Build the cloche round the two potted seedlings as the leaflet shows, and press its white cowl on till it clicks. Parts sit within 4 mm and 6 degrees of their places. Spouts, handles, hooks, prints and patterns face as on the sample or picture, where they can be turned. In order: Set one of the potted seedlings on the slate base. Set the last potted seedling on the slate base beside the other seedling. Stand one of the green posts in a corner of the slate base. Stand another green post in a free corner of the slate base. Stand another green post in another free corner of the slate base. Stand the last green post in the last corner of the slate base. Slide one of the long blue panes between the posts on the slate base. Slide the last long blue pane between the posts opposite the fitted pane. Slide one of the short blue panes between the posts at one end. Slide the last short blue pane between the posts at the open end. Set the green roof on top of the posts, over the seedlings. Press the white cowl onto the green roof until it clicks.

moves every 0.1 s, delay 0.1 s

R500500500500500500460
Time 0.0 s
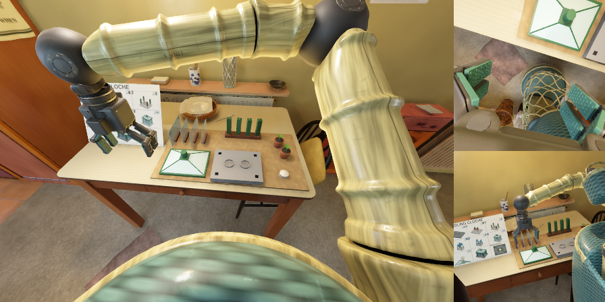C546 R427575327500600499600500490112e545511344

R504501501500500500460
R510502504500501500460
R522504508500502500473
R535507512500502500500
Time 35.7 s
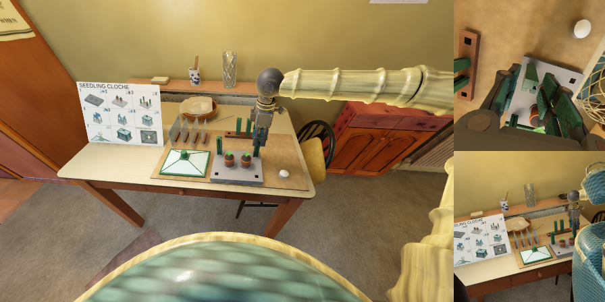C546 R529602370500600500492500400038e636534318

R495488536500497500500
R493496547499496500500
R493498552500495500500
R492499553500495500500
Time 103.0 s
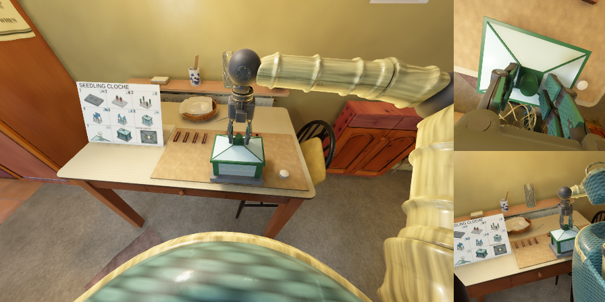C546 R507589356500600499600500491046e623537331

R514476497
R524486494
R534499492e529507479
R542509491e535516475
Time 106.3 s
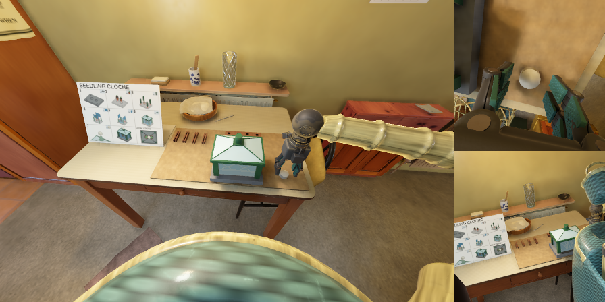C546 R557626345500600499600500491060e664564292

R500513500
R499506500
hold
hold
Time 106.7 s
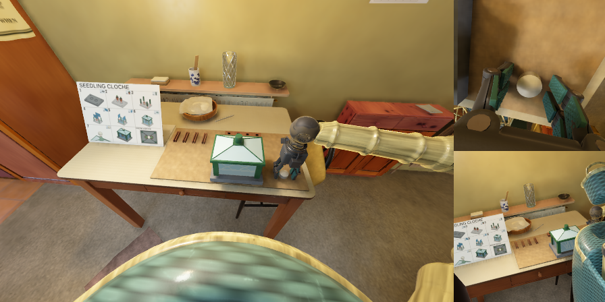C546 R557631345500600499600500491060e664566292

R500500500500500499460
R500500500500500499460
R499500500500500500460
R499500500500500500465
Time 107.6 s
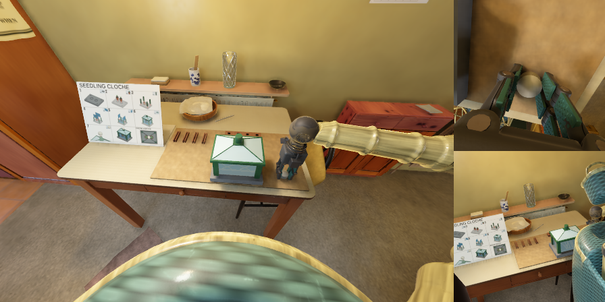C546 R557631345501600499600499491034e664566292

R499484500e501497499
R500471499e500491498
R499460499e501486498
R495451501
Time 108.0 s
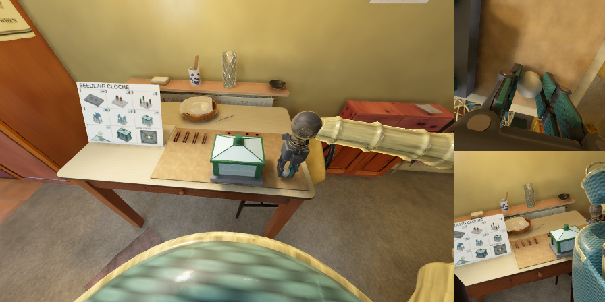C546 R557624345501600499600499491034e664564292

R490450502
R480453505
R469459506
R460465509500500500500e472480536
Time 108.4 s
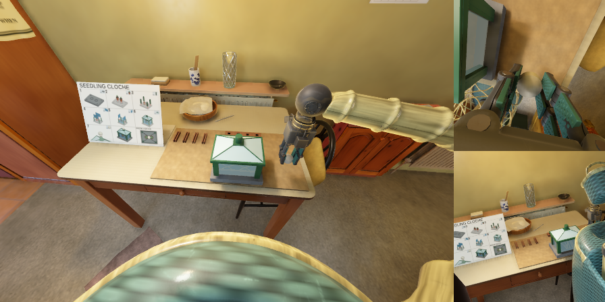C546 R553604346500600499600499491034e660554296

R456471510
R455473510
R455473509
R455473509
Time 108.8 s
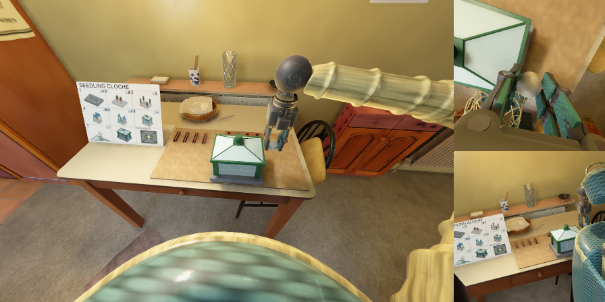C546 R535590350501600499600499491034e646544311

R455474510e462481530
R457474510
R461478509
R470490506
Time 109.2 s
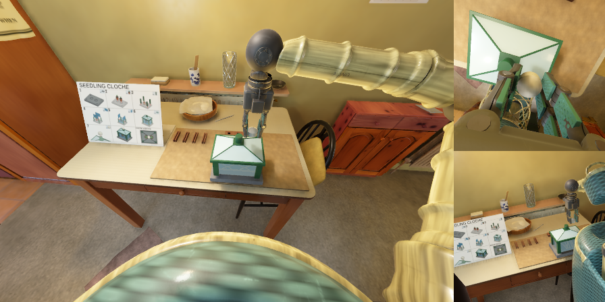C546 R516578355501600499600499491034e630535324

R481503504
R492512502
R498514500
R500509499
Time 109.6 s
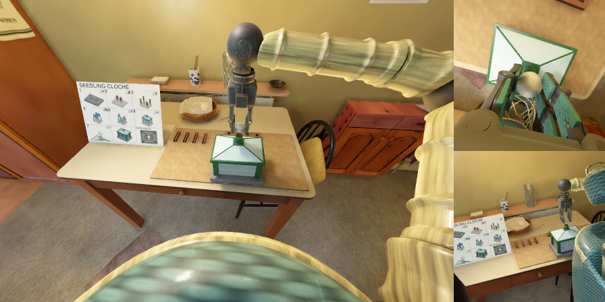C546 R507578357501600499600499491034e622532330

R500503500
hold
hold
R500503500
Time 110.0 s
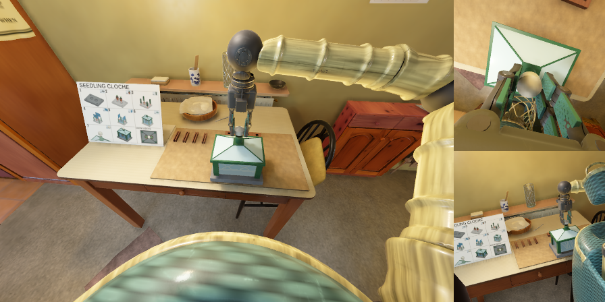C546 R507580357501600499600499491034e622533330

R500507500
R499509500
R499508500
R500508500
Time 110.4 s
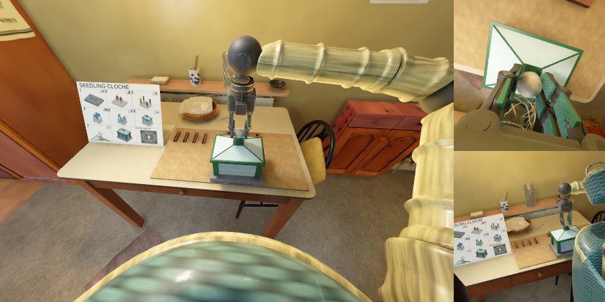C546 R507583357500600499600499491034e622534330

R500508500
R500508500
R500507499e501507502
R500507499
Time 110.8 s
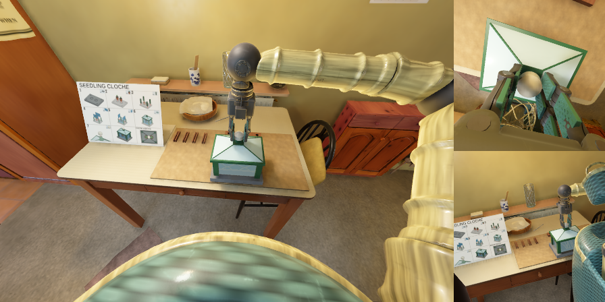C546 R507587357501600499600499491034e623536331

R500509500
R499513500
R499516500
R500519500
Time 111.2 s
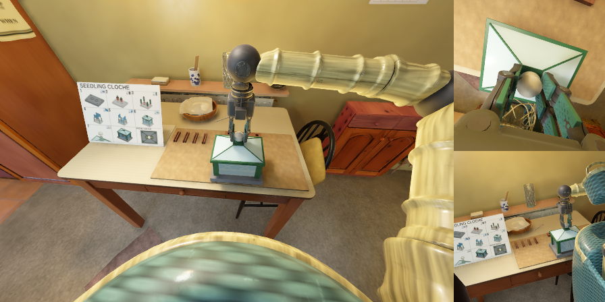C546 R507587357501600499600499491034e623537332

R500522500
hold
hold
R500519501
R500515500
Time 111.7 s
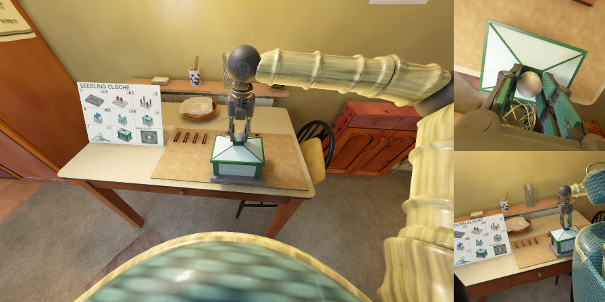C546 R507587357501600500600499491034e623537332

R500508500
R500502500499501500505
R500499500
R499496500500500501500
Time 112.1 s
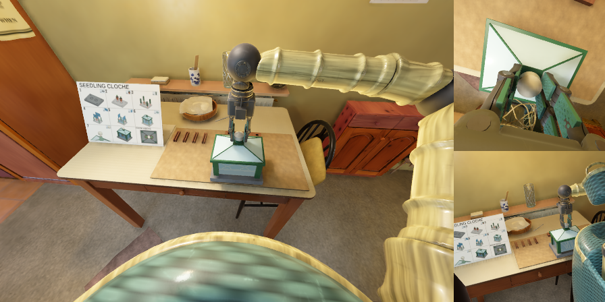C546 R507587357501600499599499490035e623536331

hold
R500497500500500500500
hold
hold
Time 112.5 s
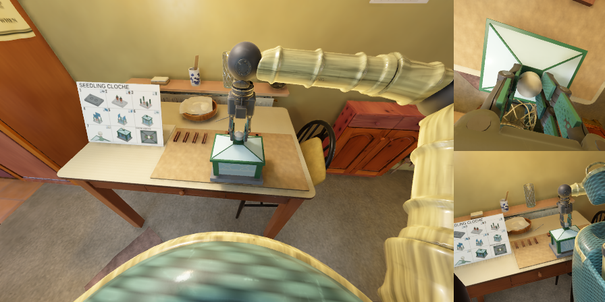C546 R507586357500600499600500490035e623536330

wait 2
R500501499
R500503499500500500525
R500503499
R500501500
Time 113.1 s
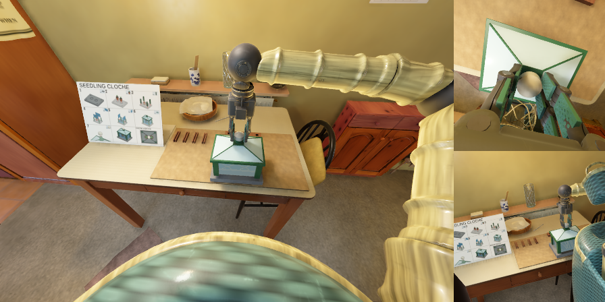C546 R507587357500600499600500490038e623537330

hold
R500499500
R500495500
R499487500
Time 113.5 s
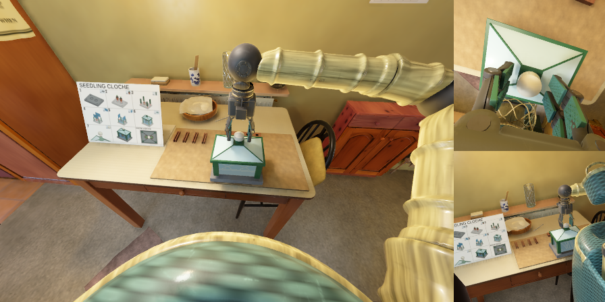C546 R507586357500600499600500490060e623537330

R499476499
R499466499e497486497
R500462500e497485496
R500464500e496484496
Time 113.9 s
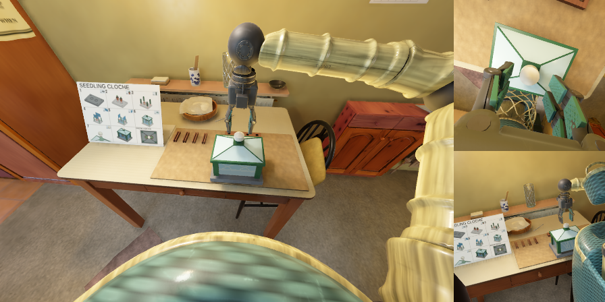C546 R507575357500600499600500490060e622532329

R499473499e496487497
R499483500e497492498
R500492500
hold
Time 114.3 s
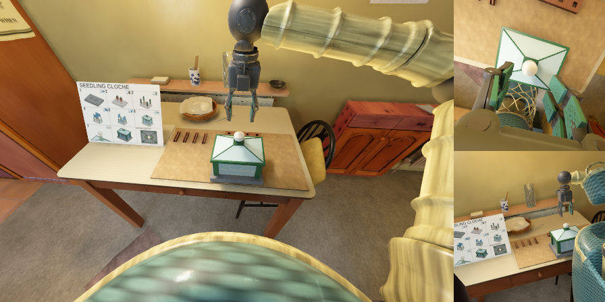C546 R507564357500600499600500490060e621526328

hold
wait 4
R499501500
hold
hold
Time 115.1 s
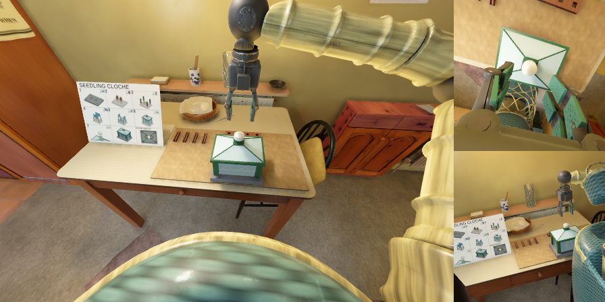C546 R507564357500600499600500490060e621526328

hold
hold
hold
hold
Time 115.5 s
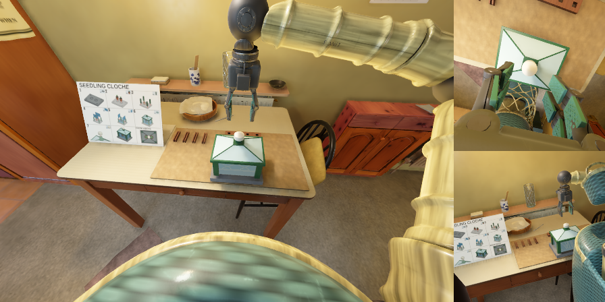C546 R507564357500600499600500490060e621526328

hold
hold
hold
hold
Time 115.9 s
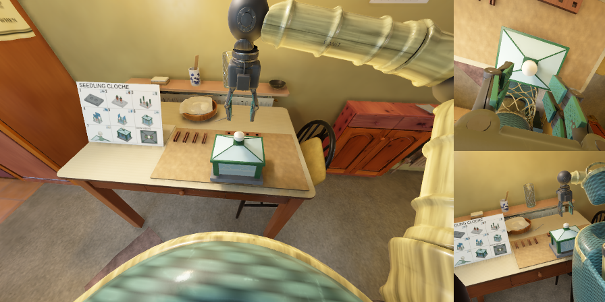C546 R507564357500600499600500490060e621526328

done
